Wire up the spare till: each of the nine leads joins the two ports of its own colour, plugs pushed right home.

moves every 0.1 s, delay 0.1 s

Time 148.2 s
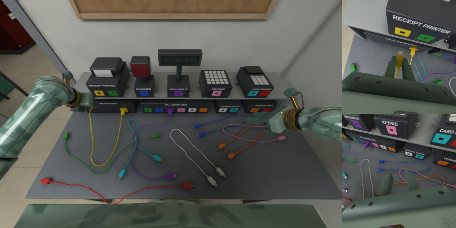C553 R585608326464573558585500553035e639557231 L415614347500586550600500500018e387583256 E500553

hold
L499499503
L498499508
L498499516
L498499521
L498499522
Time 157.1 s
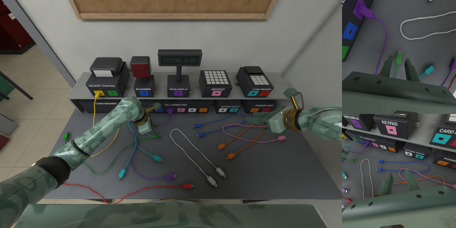C553 R585609326464573558585500553035e639557231 L484644329533594508525500403033e418597270 E500553

hold
hold
L500503499
L500507498
L501512497
L501516498
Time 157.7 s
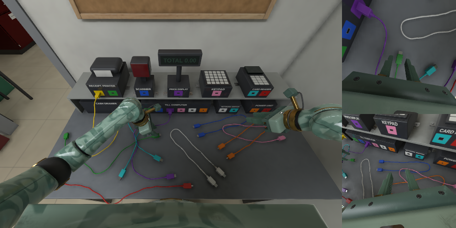C553 R585609326464573558585500553035e639557231 L484646329533594509526500403033e418598270 E500553

L501518498501499500500
L500516499
L500512499
L500507500
hold
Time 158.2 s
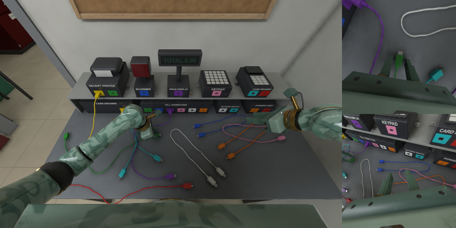C553 R585609326464573558585500553035e639557231 L484654328533594509526500404033e420600267 E500553

hold
L500500500500500500467
hold
hold
hold
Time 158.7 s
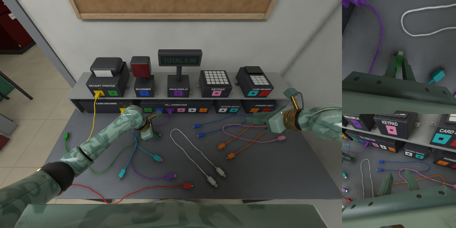C553 R585609326464573558585500553035e639557231 L484655328533594509526500404018e420600267 E500553

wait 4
L500495498500501500500
L500489495500504500500e498500499
L499483487500510500500
L499480478500516500500
L498482468499524500500
L495488460499530500500
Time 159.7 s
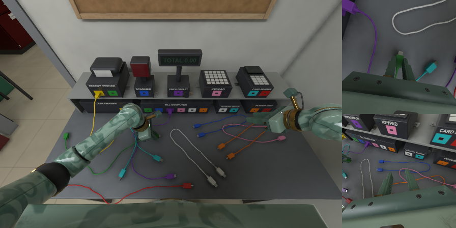C553 R585609326464573558585500553035e639557231 L484649323534594505513501401018e417599267 E500553

L492496456499532500500
L490503455499531499500
L488509458499528499500
L488513463499524500500e489502484
L489516471500520500500
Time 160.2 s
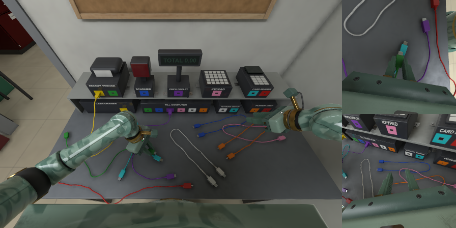C553 R585609326464573558585500553035e639557231 L480647301533594487461501408018e407597262 E500553

L490516479500515501500
L492513486500510501500
L495509491500505501500
L498505495500502501500
hold
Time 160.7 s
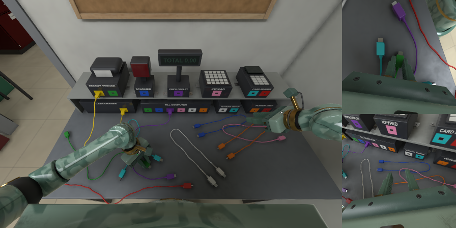C553 R585609326464573558585500553035e639557231 L475654291528594479439500421018e405598256 E500553

hold
L500500500500500500506
hold
L500499500501500500515
L499498501
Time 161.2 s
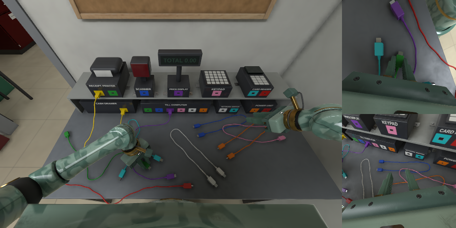C553 R585609326464573558585500553035e639557231 L475655290527594479439500421018e405598256 E500553

L498495501500500500500
L496486503
L494479504
L494480504
L496484503
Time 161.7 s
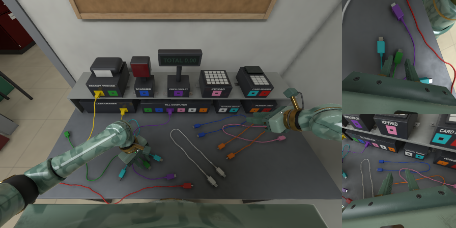C553 R585609326464573558585500553035e639557231 L474649292527594479439500421033e402596258 E500553

L498491501
hold
hold
L495495497500504500500
L489489494500510500500
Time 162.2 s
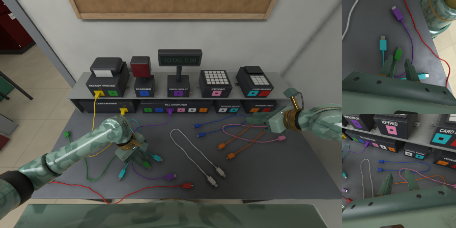C553 R585609326464573558585500553035e639557231 L472645293527594479439500421033e401594260 E500553

L482483490500519500500
L477481488500526500500e486486505
L475485488500531500500e488487505
L477491489500534500500e492489506
L480497490500535501500e497493506
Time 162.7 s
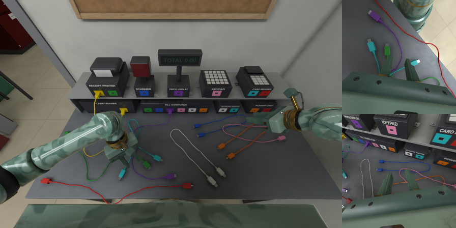C553 R585608326464573558585500553035e639557231 L463638288518594472414501449033e394588262 E500553

L482501492500535501500e500496506
L484504493499534501500e501499505
L485506494500533500500e502501503
L487510495500529500500e503504498
L490514496500523500500e505507495
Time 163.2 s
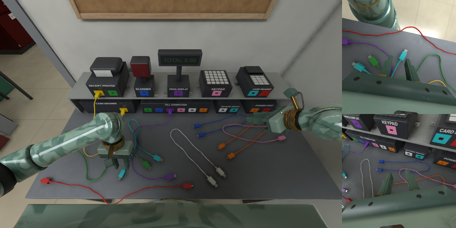C553 R585608326464573558585500553035e639557231 L453638284497594467401500510033e394586264 E500553

L494514498500515500500e505508494
L497512499500507501500
L499506500500502501500
L500502499
hold
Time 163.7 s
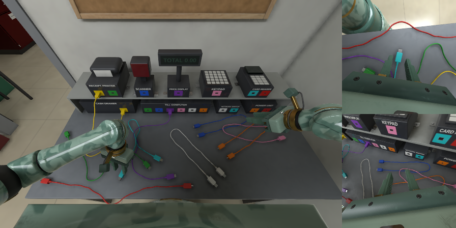C553 R585608326464573558585500553035e639557231 L450644283488594468406500534033e396589262 E500553

hold
L499503499
L499507498
L498512497
L498516497
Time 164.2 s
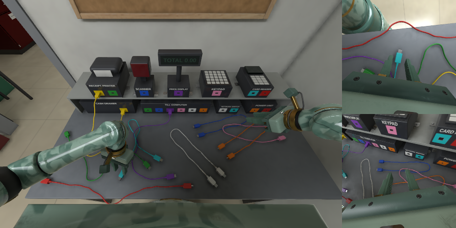C553 R585608326464573558585500553035e639557231 L450646282488594468406500534033e396590261 E500553

L498518497
L499517498501500499500
L499512499
L500507499
L500503500
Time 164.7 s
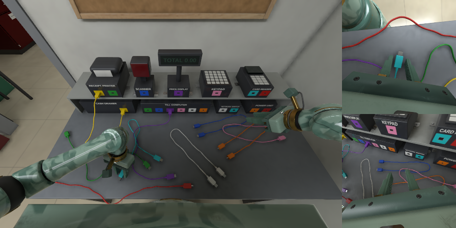C553 R585608326464573558585500553035e639557231 L449654281489594468406500534033e398594256 E500553

hold
L500501500500500500467
hold
hold
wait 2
L501501500
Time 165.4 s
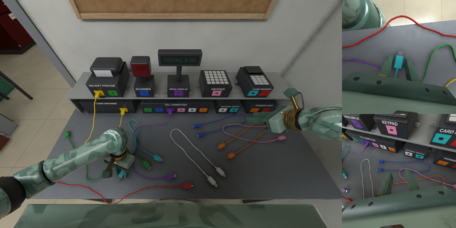C553 R585608326464573558585500553035e639557231 L449655281488594468406500534032e398594256 E500553

hold
hold
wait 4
L503495500500499500500
L506488501499496500500
L512478504498489500500
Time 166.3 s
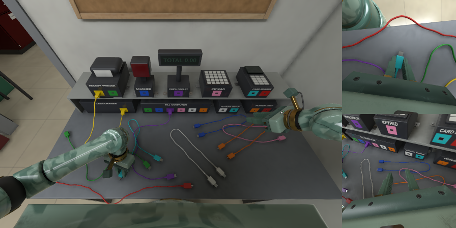C553 R585608326464573558585500553035e639557231 L450654281489594468406500533018e398594257 E500553

L521472506498482500500e504493519
L532472511497475500500
L541476515496470500500
L546483519496468500500
L549489521497469499500
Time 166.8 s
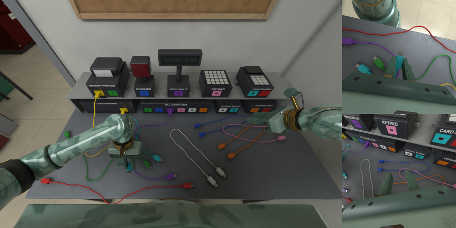C553 R585608326464573558585500553035e639557231 L463642286501593462400500498018e402590268 E500553

L550495521498470499500e531510512
L551500520499470499500
L551506517500469499500
L550511513501469499500
L546517508502470500500
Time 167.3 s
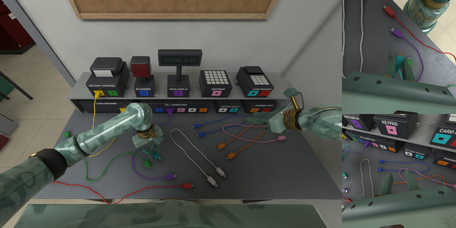C553 R585608326464573558585500553035e639557231 L490640296523591465417499444018e418594275 E500553

L541522504503471501500e529519483
L533525501504475502500
L524524499504480503500
L514519499503487503500
L507513499502493503500
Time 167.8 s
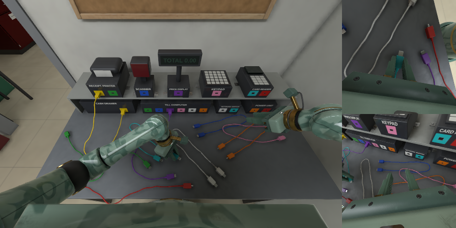C553 R585609326464573558585500553035e639557231 L510651299533593482452500412018e432603268 E500553

L502507499
hold
hold
hold
L500500500500500500506
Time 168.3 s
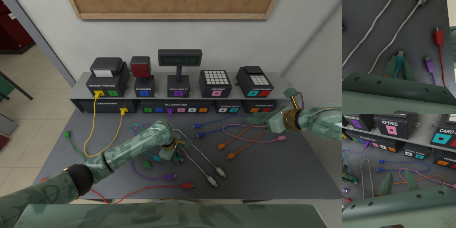C553 R585609326464573558585500553035e639557231 L512654298531594486457501409018e434604267 E500553

hold
L500498500500500500515
L499496500
L497491501
L494483502
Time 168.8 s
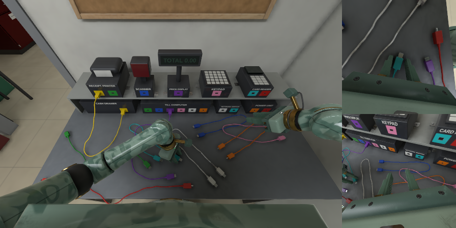C553 R585609326464573558585500553035e639557231 L511654298531594486458501409033e434604267 E500553

L492479503
L493482502
L496488501
L498494501
hold
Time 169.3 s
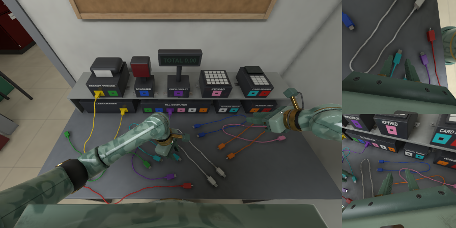C553 R585609326464573558585500553035e639557231 L508645300531594486458501409033e430602270 E500553

hold
hold
L493495498499502499500
L485490496499504498500
L472484493498507496500e472496496
L460481490497510495500e462493493
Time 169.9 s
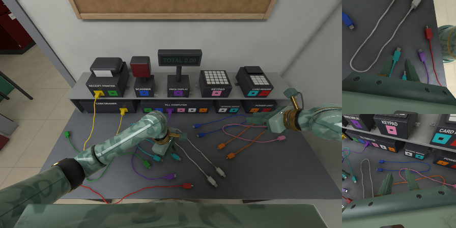C553 R585609326464573558585500553035e639557231 L505643299532594485455501411033e427601270 E500553

L451486489496513494500e457489490
L449494488495514494500e457488486
L455506489495512494500e467492483
L464514491496509496500e478496483
L477516495497506498500
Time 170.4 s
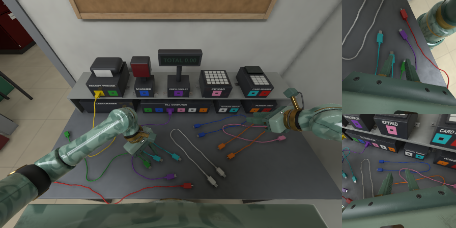C553 R585608326464573558585500553035e639557231 L482638294537588471437501422033e407596264 E500553

L489513497499503499500
L497507499
hold
L500500500
hold
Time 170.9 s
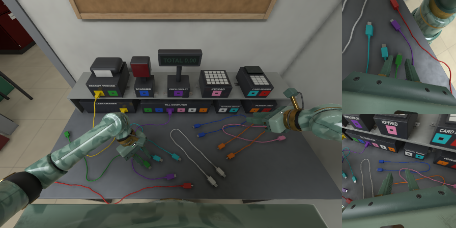C553 R585609326464573558585500553035e639557231 L476644292537587467433500426033e404596260 E500553

L500501500
L500503499
L500507498499501500500
L501512497
L501516496
L501517497
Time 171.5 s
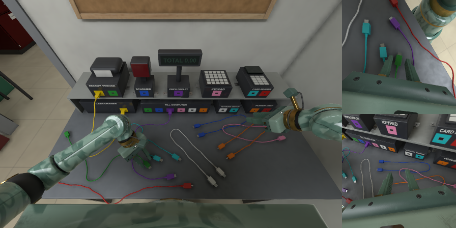C553 R585609326464573558585500553035e639557231 L476648291537587466432500426033e405597259 E500553

L501516498
L500512499
L500507500
hold
hold
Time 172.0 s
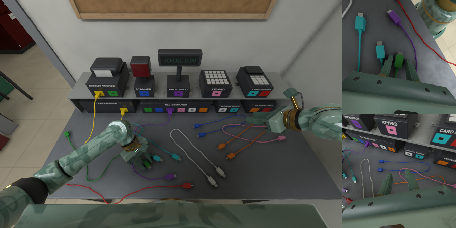C553 R585609326464573558585500553035e639557231 L476655291537587466432500426033e407600257 E500553

L500500500500500500467
hold
hold
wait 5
L500493500
L500485500501499500500
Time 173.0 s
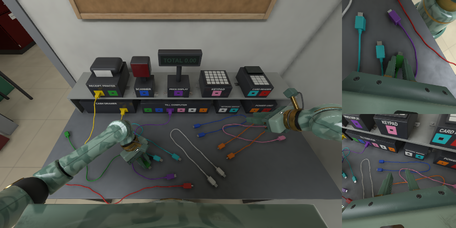C553 R585609326464573558585500553035e639557231 L476655291537587466432500426018e408600257 E500553

L500474502500495500500
L500465505499490500500e488491504
L500461511499483499500e487491503
L501462516500476499500e486491501
L501468520500470499500e488493498
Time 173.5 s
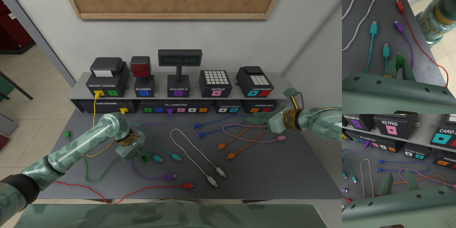C553 R585609326464573558585500553035e639557231 L476640293541587472444500417018e402596258 E500553

L501475521499467499500e491496494
L500482522499466499500e495499492
L500487522500466500500e498501492
L499491522500466500500e501504492
L498493523500466499500e504507492
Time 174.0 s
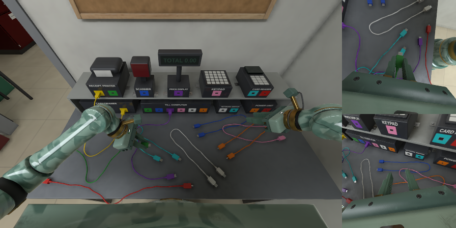C553 R585609326464573558585500553035e639557231 L476628305550587500500500400018e398594256 E500553

L498497523500466499500e508509492
L497499522501467500500e512511494
L497500522501466500500e516513494
L496501522500466500500e521514496
L496503522500466500500
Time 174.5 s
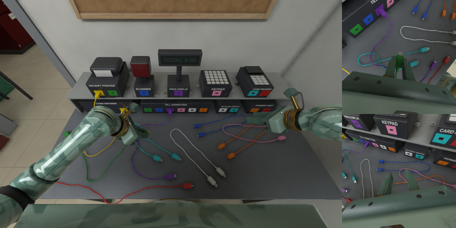C553 R585608326464573558585500553035e639557231 L475626317541586530559500419018e403599252 E500553

L496505521500466500500
L496506520500466500500
L495508521501467500500
L495513523501470500500
L496519525500474500500
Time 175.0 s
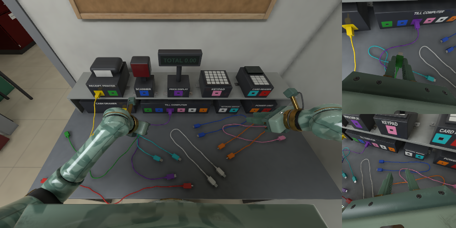C553 R585609326464573558585500553035e639557231 L472629329516586549595500469018e418606252 E500553

L497524526500481500500
L498528527500488501500
L499529525
L500526521500499500500
L499520515
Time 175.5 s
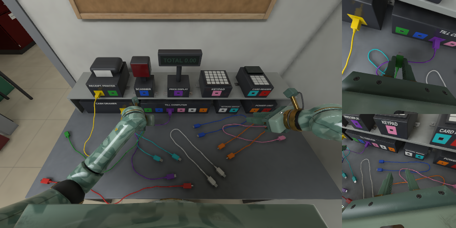C553 R585609326464573558585500553035e639557231 L471642342500586551600500500018e429607257 E500553

L500512509
L500506504
hold
L500500500500500500500
hold
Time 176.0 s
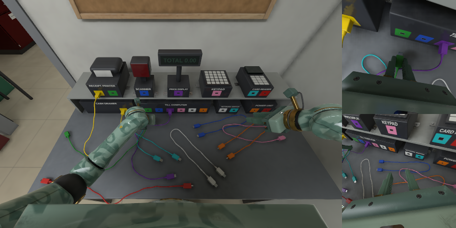C553 R585609326464573558585500553035e639557231 L471648347500586551600500500018e430606260 E500553

L500500500
L499500503
L499500508
L498499515
L498499520500499500500
L498499521
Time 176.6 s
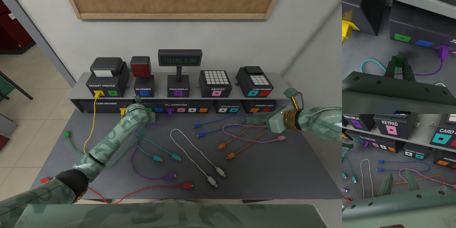C553 R585609326464573558585500553035e639557231 L470648352500586551600500500018e430605263 E500553

L498499519
L498499516
L499499512
L500500510501500500500e499495509
L500500509
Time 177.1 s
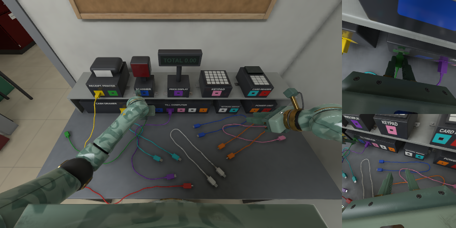C553 R585609326464573558585500553035e639557231 L470648361500586551600500501018e433601270 E500553

L499500510501500500500
L499501512
L499501510
L499501510
hold
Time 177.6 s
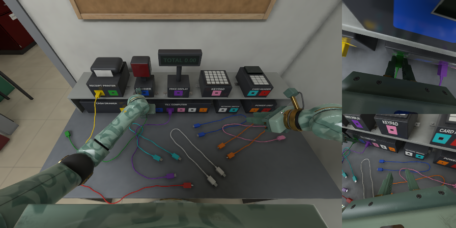C553 R585608326464573558585500553035e639557232 L470648364499586551600500500018e433600274 E500553

hold
L499501508
L499501505
L500500502
L500500500500500500509
L500500499
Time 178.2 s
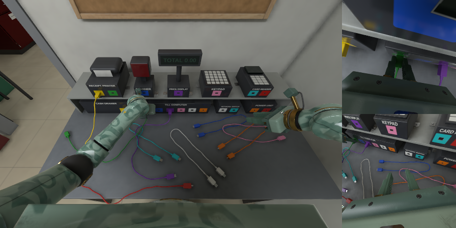C553 R585608326464573558585500553035e639557231 L470648363499586552600500501018e433600273 E500553

L500500499500500500515
L500497497
L500492494
L500484488
L500478480
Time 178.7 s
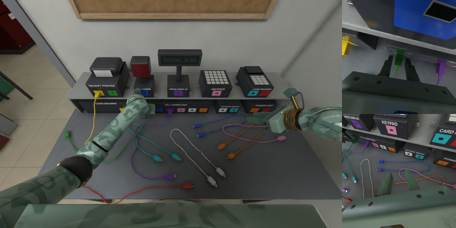C553 R585608326464573558585500553035e639557231 L470646361499586551600500500033e433601272 E500553

L500471472
L499467467
L497461469500499500500
L494456473
L489454478499498500500e508503494
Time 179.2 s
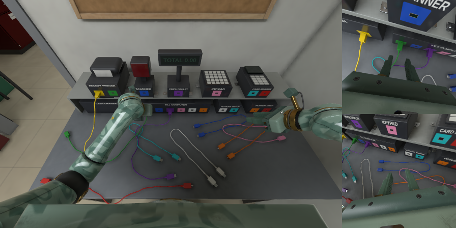C553 R585608326464573558585500553035e639557231 L469628346500585552600500501033e431605263 E500553

L481455481499496500500
L470463482499494500500
L460473481499492500500
L452482482499490501500
L447489483500490501500
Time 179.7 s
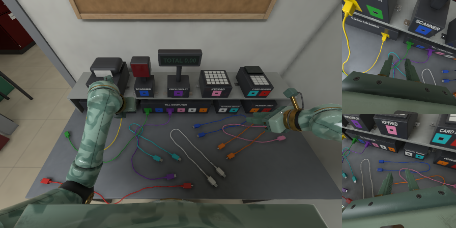C553 R585609326464573558585500553035e639557231 L454609336495586551599499511033e435608258 E500553

L445494486500489500500e486503488
L443496489499489500500e484501491
L443497492499489500500e482499494
L443499494499489500500e479497494
L443501495499488500500e476496494
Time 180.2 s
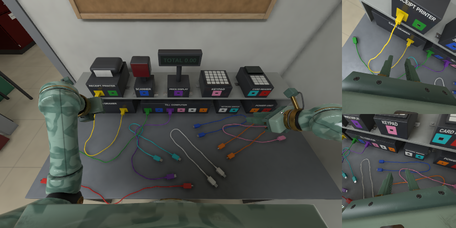C553 R585608326464573558585500553035e639557231 L425606330486586548595499530033e428609252 E500553

L444504496499488500500
L445510497499489501500
L447515497500490501500
L450522496500490500500
L453529496500490500500
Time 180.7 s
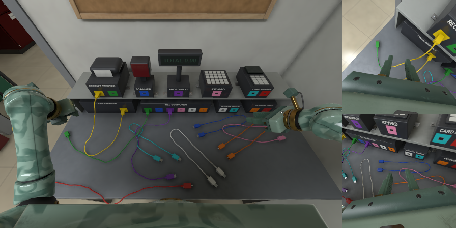C553 R585608326464573558585500553035e639557231 L396611328476587543588500548033e414606247 E500553

L456535496500491500500
L459537497500492500500
L462539500500493500500
L465539503500493500500
L471537507500494501500
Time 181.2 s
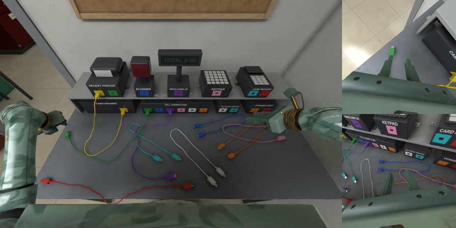C553 R585608326464573558585500553035e639557231 L373631327471588538579500561033e406604239 E500553

L480533509500496501500
L489524508
L497515505
L500507502
hold
